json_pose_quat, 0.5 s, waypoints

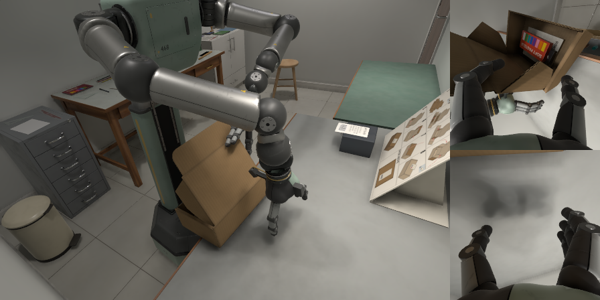R 688 -186 848, 10 18 -98, 0 98 18, 119, tips 0 -69 145, 23 68 146, 0 68 147, -23 68 147. L 490 -126 948, 19 -75 -64, -1 65 -76, 126, tips 0 75 145, 23 -42 146, 0 -72 148, -23 -85 142. Base. Camera 874 -616 1388, -55 61 -58, 78 62 -9
{"right": {"position": [0.688, -0.186, 0.848], "rotation": [0.048, 0.003, 0.995, 0.091], "gripper": 0.119, "thumb": [0.000, -0.069, 0.145], "index": [0.023, 0.068, 0.146], "middle": [0.000, 0.068, 0.147], "ring": [-0.023, 0.068, 0.147]}, "left": {"position": [0.490, -0.126, 0.948], "rotation": [0.086, -0.046, 0.903, -0.418], "gripper": 0.126, "thumb": [0.000, 0.075, 0.145], "index": [0.023, -0.042, 0.146], "middle": [0.000, -0.072, 0.148], "ring": [-0.023, -0.085, 0.142]}, "base": [0.000, 0.000, 0.000]}

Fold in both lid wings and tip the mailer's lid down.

{"right": {"position": [0.689, -0.185, 0.848], "gripper": 0.118, "middle": [0.000, 0.067, 0.146], "ring": [-0.023, 0.067, 0.147]}, "left": {"position": [0.489, -0.126, 0.950], "rotation": [0.078, -0.046, 0.905, -0.416], "index": [0.023, -0.043, 0.146], "middle": [0.000, -0.069, 0.149], "ring": [-0.023, -0.084, 0.142]}}
